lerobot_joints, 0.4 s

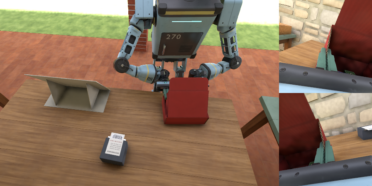R joints 65 30 -109 112 -54 -99 108, 450 -109 130, 99 -2 12, -2 -100 -3, 2. L joints 35 31 -73 112 -71 -76 96, 447 117 128, 99 4 11, 4 -100 4, 2. Torso joints 481. Base. Camera 990 -275 867, -62 0 -79, 1 100 0
{"right_j1.pos": 65.4, "right_j2.pos": 29.7, "right_j3.pos": -108.5, "right_j4.pos": 112.2, "right_j5.pos": -53.9, "right_j6.pos": -99.3, "right_j7.pos": 108.1, "right_grip.pos": 2, "left_j1.pos": 34.9, "left_j2.pos": 30.7, "left_j3.pos": -73.3, "left_j4.pos": 112.5, "left_j5.pos": -70.5, "left_j6.pos": -75.7, "left_j7.pos": 96.0, "left_grip.pos": 2, "t1.pos": 481.2, "forward.pos": 0.0, "left.pos": 0.0, "turn_left.pos": 0.0}

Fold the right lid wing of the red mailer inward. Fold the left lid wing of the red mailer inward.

{"right_j1.pos": 65.2, "right_j2.pos": 29.9, "right_j3.pos": -108.4, "right_j4.pos": 112.5, "right_j5.pos": -53.4, "right_j6.pos": -99.4, "right_j7.pos": 108.4, "right_grip.pos": 1, "left_j1.pos": 34.8, "left_j2.pos": 30.5, "left_j3.pos": -73.1, "left_j4.pos": 112.6, "left_j5.pos": -70.0, "left_j6.pos": -75.9, "left_j7.pos": 95.4, "left_grip.pos": 26, "t1.pos": 481.0, "forward.pos": 0.1, "left.pos": 0.0, "turn_left.pos": 0.0}
